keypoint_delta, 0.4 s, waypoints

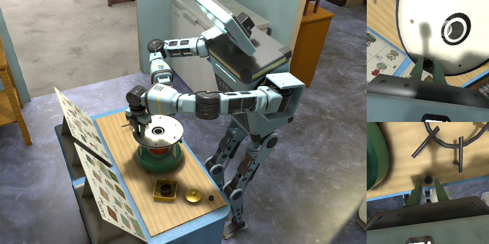R -65 1190 1421, 0 100 -1, -45 0 89, 33. L -175 1041 1161, 0 100 0, 82 0 -58, 23. Base. Camera 1247, 1 64 77, 100 -2 0

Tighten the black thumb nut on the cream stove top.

R500500500 L500500500467500504533500496
